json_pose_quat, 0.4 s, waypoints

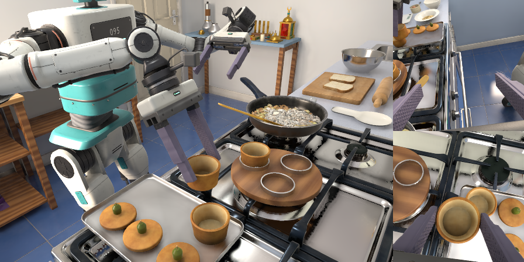R 612 -349 160, 49 -10 -87, -20 -98 0, 75. L 460 91 216, -17 -80 -57, -97 24 -5, 128. Base. Camera 811 -785 493, -38 80 -47, 91 42 -3
{"right": {"position": [0.612, -0.349, 0.160], "rotation": [0.027, 0.961, -0.099, 0.257], "gripper": 0.075}, "left": {"position": [0.460, 0.091, 0.216], "rotation": [0.352, 0.537, -0.705, 0.303], "gripper": 0.128}, "base": [0.000, 0.000, 0.000]}

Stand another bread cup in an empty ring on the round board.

{"right": {"position": [0.729, -0.254, 0.159], "rotation": [0.006, 0.965, -0.013, 0.262], "gripper": 0.074}}
